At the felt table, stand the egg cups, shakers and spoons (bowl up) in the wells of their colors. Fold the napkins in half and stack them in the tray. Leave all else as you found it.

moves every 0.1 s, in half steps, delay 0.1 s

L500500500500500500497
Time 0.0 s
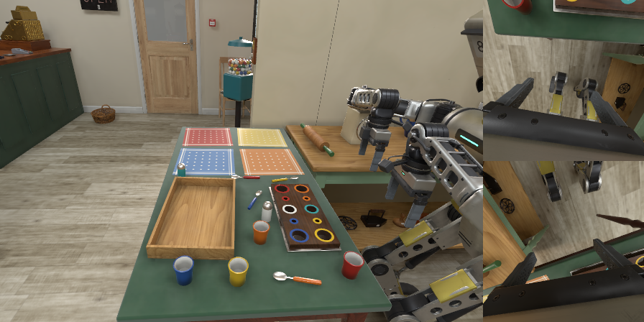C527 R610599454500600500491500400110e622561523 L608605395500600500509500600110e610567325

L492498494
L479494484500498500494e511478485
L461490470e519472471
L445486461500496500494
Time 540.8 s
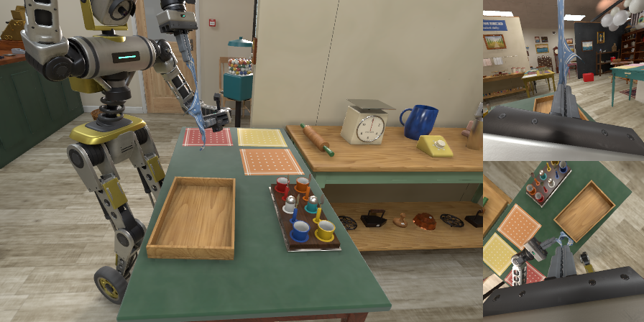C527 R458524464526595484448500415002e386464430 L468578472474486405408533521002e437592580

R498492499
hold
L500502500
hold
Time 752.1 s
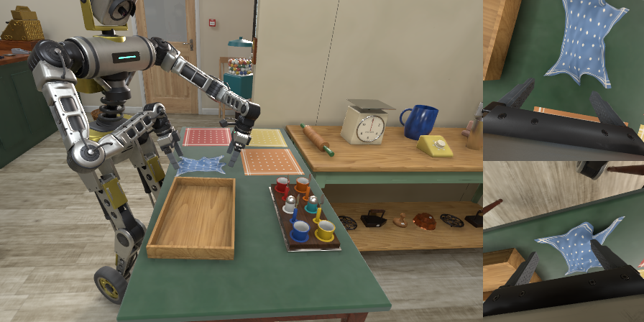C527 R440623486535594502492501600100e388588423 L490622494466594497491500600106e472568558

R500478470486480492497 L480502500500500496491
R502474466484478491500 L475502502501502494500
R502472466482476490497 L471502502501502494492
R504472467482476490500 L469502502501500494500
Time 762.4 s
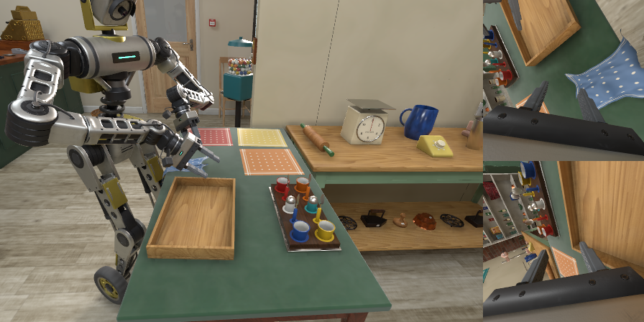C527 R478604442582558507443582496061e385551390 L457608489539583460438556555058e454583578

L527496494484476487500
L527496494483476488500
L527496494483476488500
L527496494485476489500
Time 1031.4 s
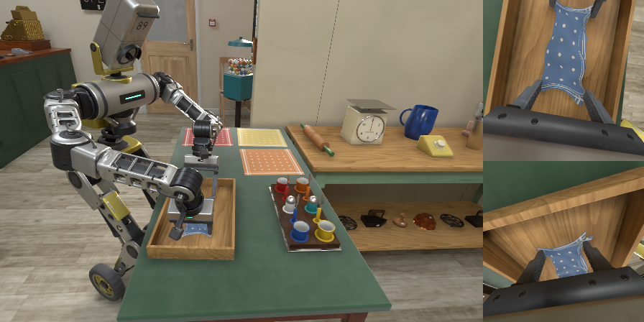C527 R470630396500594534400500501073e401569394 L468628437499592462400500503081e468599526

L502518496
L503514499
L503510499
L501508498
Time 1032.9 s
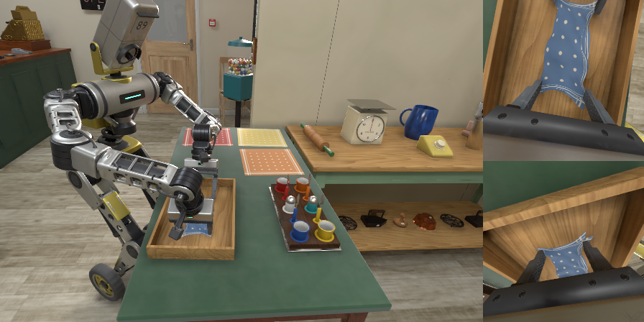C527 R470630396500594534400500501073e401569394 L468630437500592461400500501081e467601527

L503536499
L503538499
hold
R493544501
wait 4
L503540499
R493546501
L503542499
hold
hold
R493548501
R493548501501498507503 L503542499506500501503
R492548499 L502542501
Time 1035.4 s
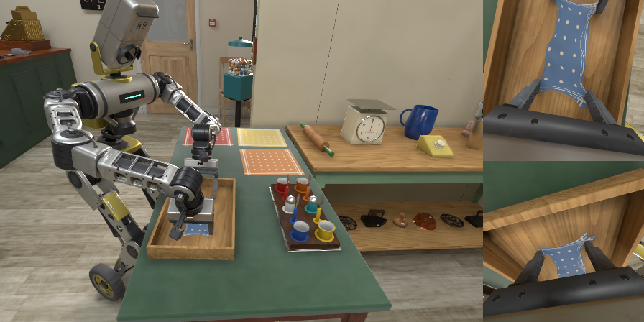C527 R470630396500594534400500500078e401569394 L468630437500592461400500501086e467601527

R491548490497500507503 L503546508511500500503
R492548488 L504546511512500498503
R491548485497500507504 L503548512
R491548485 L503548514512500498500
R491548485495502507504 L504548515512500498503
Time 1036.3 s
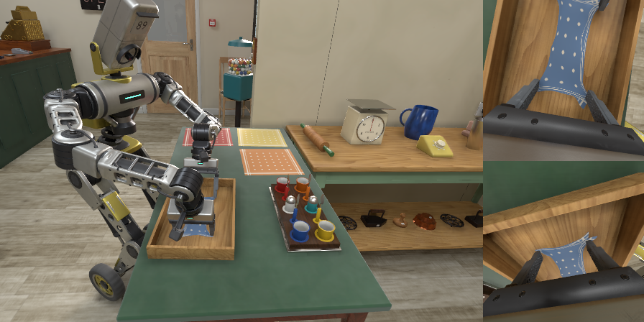C527 R470630395500594533400500500085e402569394 L468630438500592462400500500090e468601527

hold
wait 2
R491548485495502507503 L505548513513500499503
R490548483494502508500 L506550516
R491548481494500508504 L505550518513500499503
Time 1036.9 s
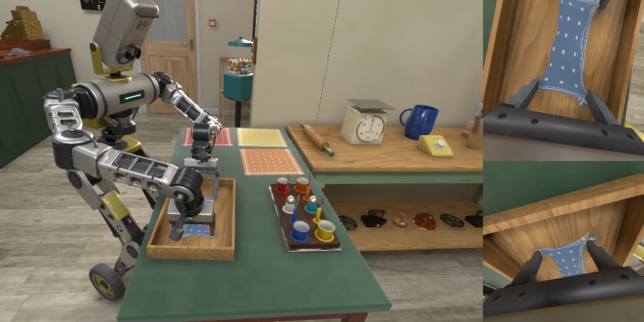C527 R470630395500595533400500500087e402569394 L467630438500593462400500500092e468601527

R489548480 L505550518
R491546481494502508503 L505550518515498500503
R490548478 L505550519
R489548480492502508500 L505550519515500500500
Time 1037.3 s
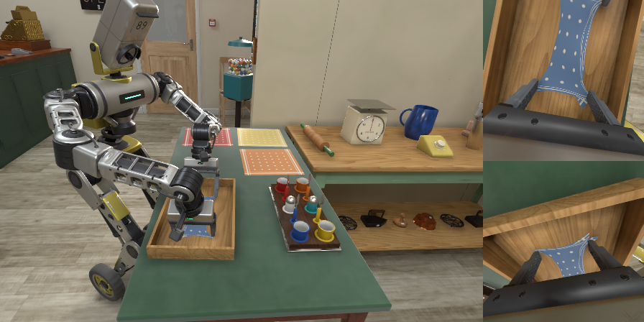C527 R470630394500595532400500499091e402569395 L468630439500593463400500500094e468601527

L505550518
hold
hold
R489548480
R490548478496502509500 L505550518
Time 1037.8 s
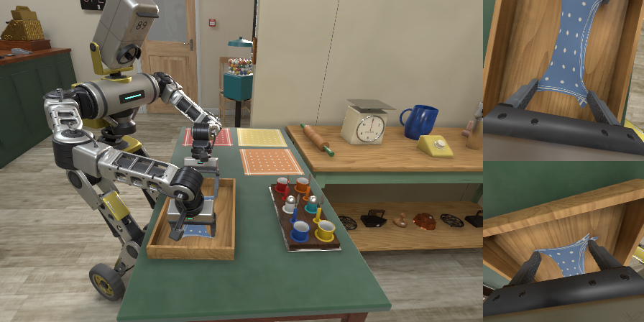C527 R470630394500595531400500499091e402569395 L467630439500593464400500500095e468601527

R490548478
R491548476 L506550520513500499500
R489548476 L506550520
R489548476 L506552520
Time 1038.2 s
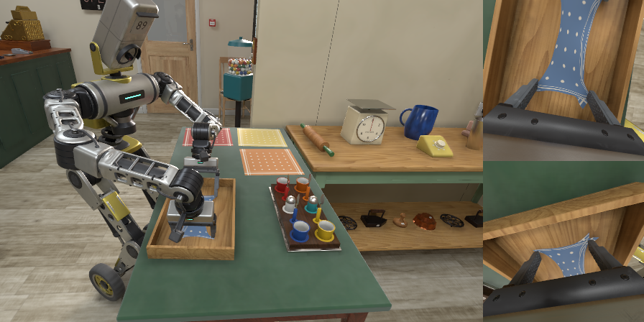C527 R470630393500595532400500499091e402569395 L467630440500593464400500500095e468601528

R489548476 L506552520
R489548476
hold
hold
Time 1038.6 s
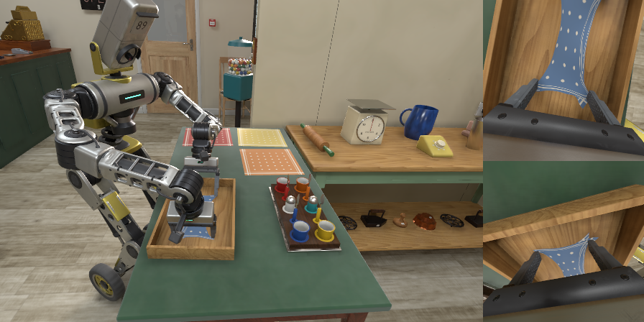C527 R470630393500595532400500499091e403569395 L467630440500593463400500500094e468601528

hold
R488548482 L506552516
R489548484493502510497 L505552513513500499497
R488548488 L505550509
R489550491494502508500 L507550505
R487550494 L506550502
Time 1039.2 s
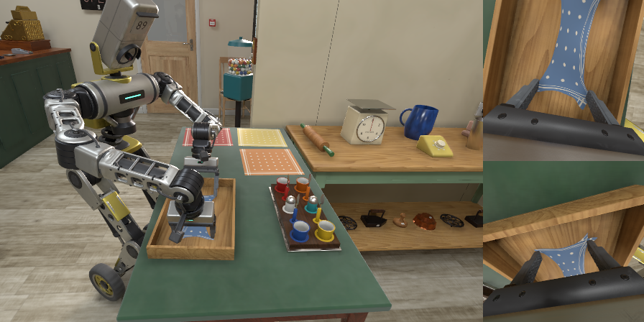C527 R470630393500595531400500499088e403569395 L467630440500593464400500500091e468601528

R488550497 L506550501
R489550500 L506550501
hold
hold
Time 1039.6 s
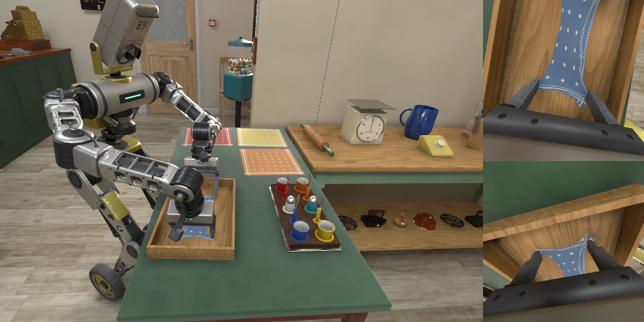C527 R470631393500596529400500500088e402569395 L467630440500594466400500500091e468601527

hold
L506548501
R488550502 L505546498
R488550503 L506546496507498499500
R489550506 L506546496
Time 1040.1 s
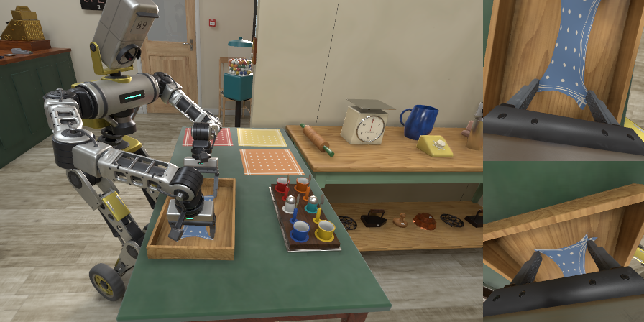C527 R470631393500596529400500500088e402569394 L468630439500594466400500500091e468600526

R489550506502500510500 L504546495
R491550507 L504544495
R491550507 L504544495
hold
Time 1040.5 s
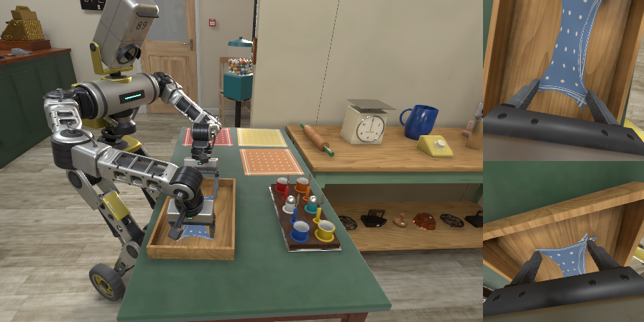C527 R470631393500596528400500501088e401569394 L468630439500594467400500500091e468600525

hold
hold
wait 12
R491548507502498510497
R491544507 L504538500504500500500
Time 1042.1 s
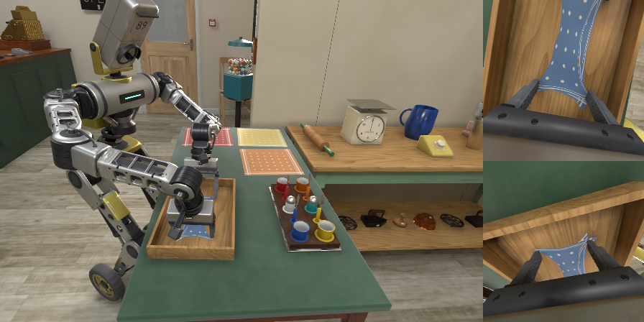C527 R470631393500596528400500501087e401569394 L468630438500594467400500500091e467600525

R489540504 L504534500504500502497
R489536504 L504532500
R490534502 L504530502
L504528502
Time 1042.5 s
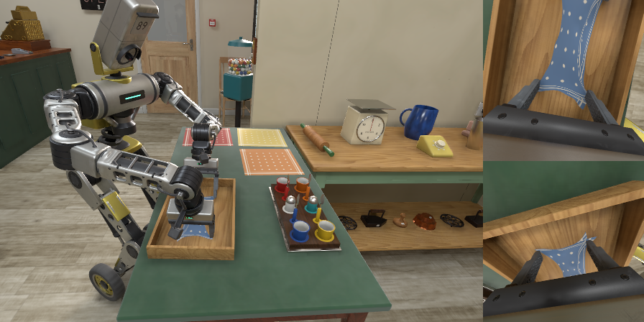C527 R470631393500596528400500501085e401569394 L468630438500594467400500500088e468600525

R490532502502498510497 L504528502504498502497
L504528502504498502496
L503528503
L503528503504500502503
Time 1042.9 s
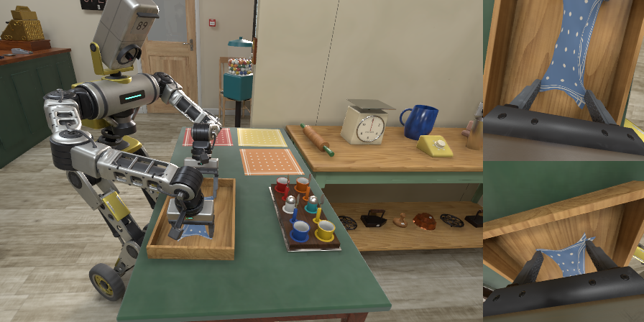C527 R470630393500596529400500500082e401569394 L468630438500594467400500500084e468600525

R491532500500500509500
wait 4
R491528500 L503526503
R491526500 L503522503
R491520500 L503516503
R491514500 L504510502
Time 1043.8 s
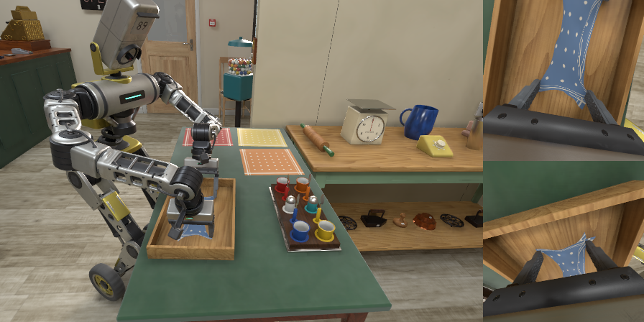C527 R470630394500596529400500501082e401569394 L468630438500594467400500500087e468600525

R493508501 L502504501
R494502499 L502498501
R496498500 L502494501
R497496501 L500490500
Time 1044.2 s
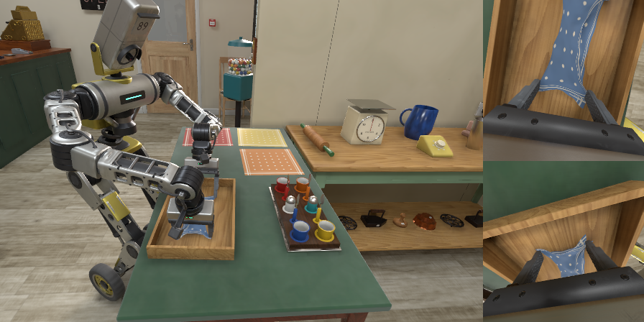C527 R469630394498596529400498500082e401568394 L468630439500595469400500500087e468599525

R500496500
R500498500
hold
hold
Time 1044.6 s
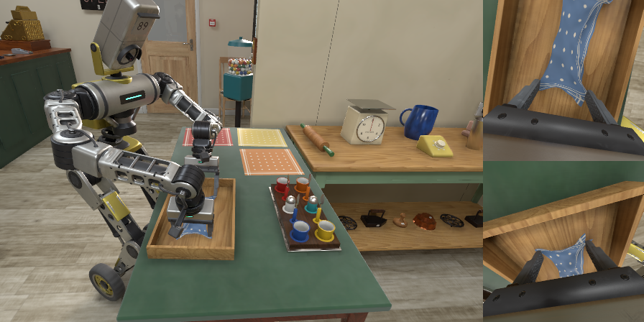C527 R469629394496596529400496500082e401568394 L468629439499595469400499500087e468599525

hold
hold
L499500502
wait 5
R500502500501502498500
R502502501502504496497 L500502500500500500497
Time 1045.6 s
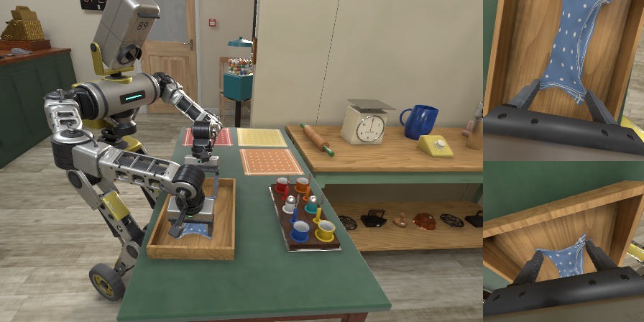C527 R469629394496596529400496500082e401568394 L468629439499595469400499500087e468599525

R502500501500506496500 L500504500498500499500
R504500502500506496500 L500506500
R504504502500506496500 L500508500
R502508501 L499508497
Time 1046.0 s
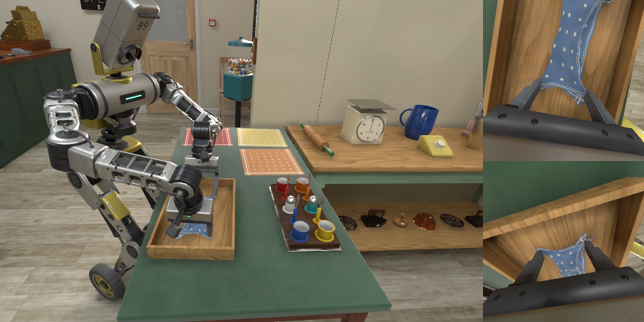C527 R469629394500596529400499504079e399568393 L468629439500595468400500500084e468599525

R500508500501502498500 L500508500
R500508500 L500506500
R500506500500500500497 L500504500498500499497
R499504502500500500496
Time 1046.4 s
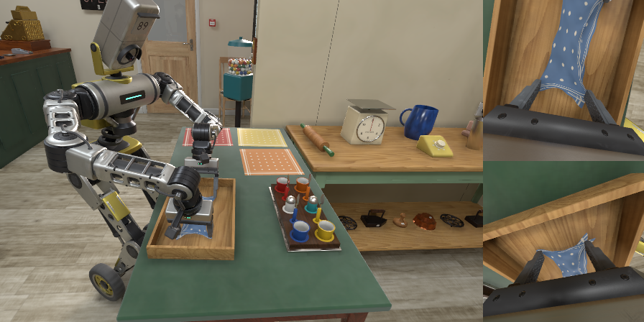C527 R470630394502595530400501506079e398569392 L468630439500595468400500500084e468600525

hold
R500504500500500500503
hold
L500504500
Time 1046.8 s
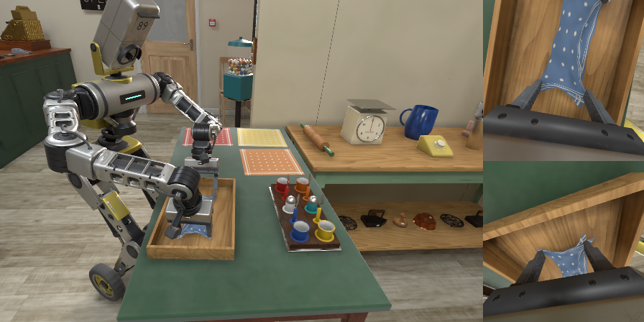C527 R470630394502596530400500506078e398569392 L468630439500594467400500500081e468600526

L500504500502500501503
hold
hold
L500504500500500500497
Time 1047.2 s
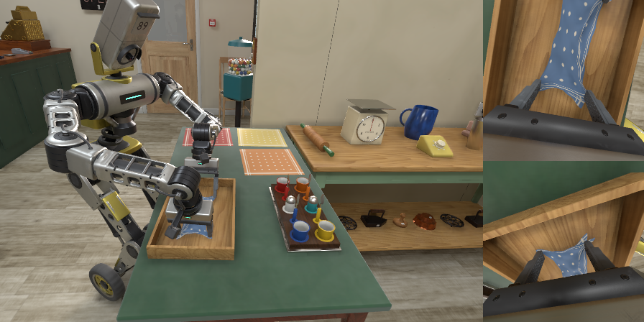C527 R470630394502596530400500506078e399569392 L468630439500595467400500500084e468600525

hold
R500508500 L500508500
R500514500 L500514500
R500520500 L500520500
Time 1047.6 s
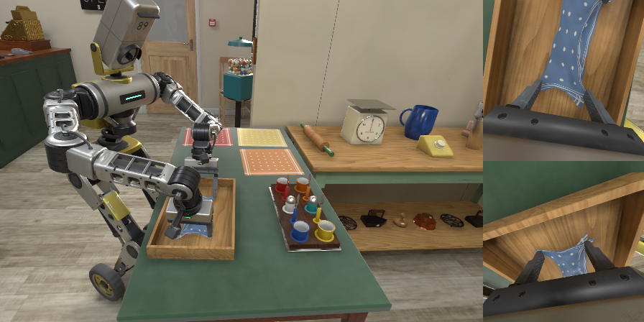C527 R470630394502596530400500506078e399569392 L468630439500594467400500500082e468600526

R500526500 L500526500
R500532500 L500532500
R500536500 L500536500504500500503
R500540500501500503500 L500540500
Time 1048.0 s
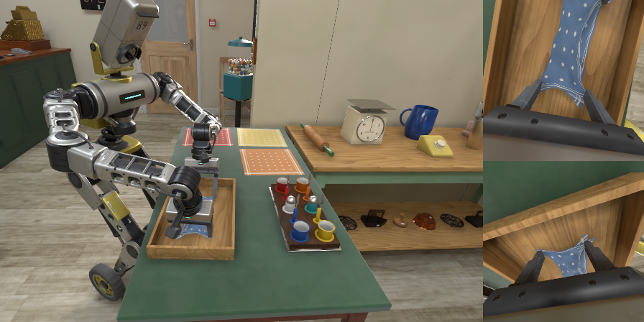C527 R470631394502596529400500506078e399569393 L468630439500594466400500500082e468600526

R500542500499500506500 L500542500504500500500
R498544499499500506500 L500544500
R498546499
hold
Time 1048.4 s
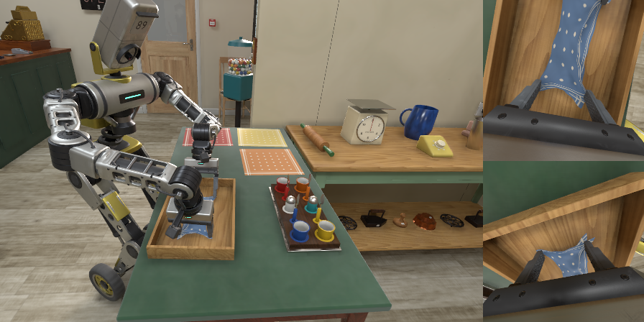C527 R470631394502596529400500506077e400569394 L468630439500594465400500500084e467600526

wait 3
R496548498 L500548500
R496550498502500505500 L500550500506500501500
hold
R497552501 L500552500
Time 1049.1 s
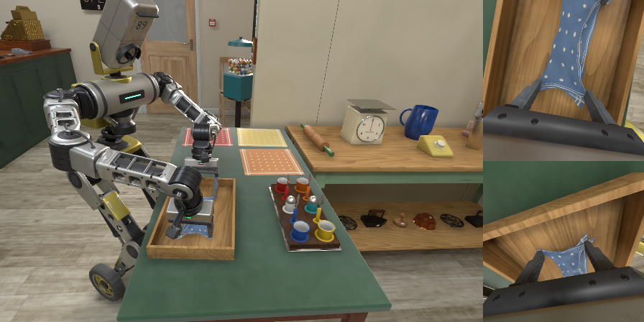C527 R470631394502596529400500506077e400570394 L468630438500594465400500499084e467601526

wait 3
R496552498 L499552502
L500552504507500503500
R496554494499500506503 L499552506507500503503
R495554491 L500554509
R493554491498500506500 L500554509510500502500
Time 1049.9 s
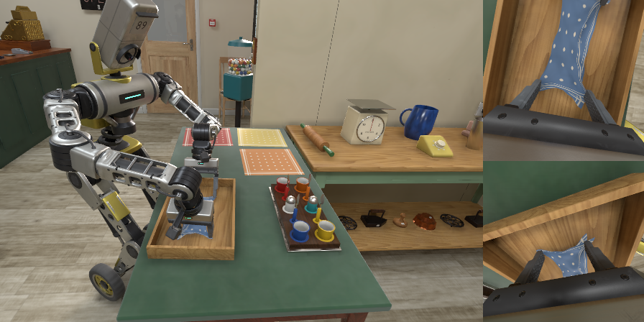C527 R470631394502595530400500506079e401570394 L468630438500593464400500499085e467601526

R492554488 L502554512
R493554486 L501556513
hold
hold
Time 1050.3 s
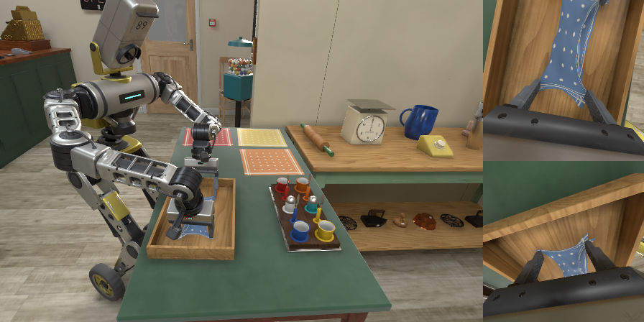C527 R470631394502595530400500506080e401570394 L468630439500593464400500499086e468601527

hold
hold
R491554485495500507503 L503556514
R492554483 L503556514514500504500
R491554481 L504556517514500504503
